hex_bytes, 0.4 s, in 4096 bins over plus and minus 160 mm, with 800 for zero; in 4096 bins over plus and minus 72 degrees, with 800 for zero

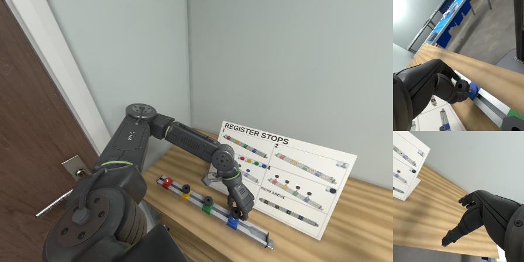R 480 237 -30, 0 100 0, 71 0 70, 81, tips 13 -10 103, 18 89 104, 3 90 105, -11 90 102, -24 88 86. L 132 473 204, 0 100 0, -62 0 78, 17, tips 13 -18 104, 12 -57 105, 6 -37 53, -8 -36 48, -18 -35 43. Base. Camera 549, 0 57 82, 100 0 0

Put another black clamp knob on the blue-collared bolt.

8008008008008008000008008008008008008008008008008008008008008008008157FF892800800800FB2800800800800800800800800800800800800800800800800800800
